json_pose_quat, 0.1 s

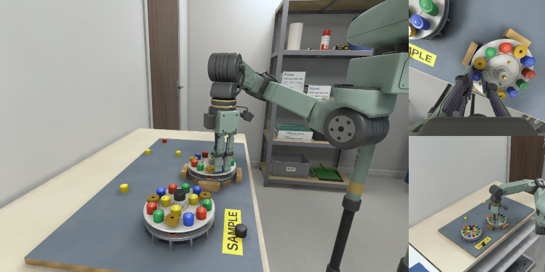R 569 58 81, 1 0 -100, 46 -89 0, 17. Base. Camera 542 596 315, 13 -95 -28, -99 -14 2
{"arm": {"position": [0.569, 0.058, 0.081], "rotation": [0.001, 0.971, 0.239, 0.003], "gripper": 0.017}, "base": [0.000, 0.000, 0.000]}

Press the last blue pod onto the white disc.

{"arm": {"position": [0.569, 0.058, 0.082], "rotation": [-0.001, 0.971, 0.239, -0.001], "gripper": 0.028}}
